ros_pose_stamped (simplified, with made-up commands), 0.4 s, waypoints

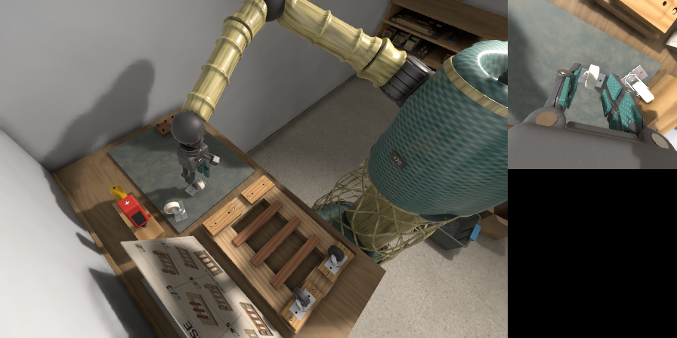R 803 -208 963, 1 0 -100, 82 57 1, 46. Base. Camera 821 259 1652, -25 -52 -81, -94 33 8
pose: {position: {x: 0.8030, y: -0.2084, z: 0.9629}, orientation: {x: 0.464, y: 0.886, z: 0.002, w: 0.004}}
gripper: {position: 0.0459}
base: {forward: 0.0000, left: 0.0000, turn_left: 0.000}

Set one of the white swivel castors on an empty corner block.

pose: {position: {x: 0.8059, y: -0.2114, z: 0.9069}, orientation: {x: 0.468, y: 0.884, z: 0.003, w: 0.003}}
gripper: {position: 0.0468}
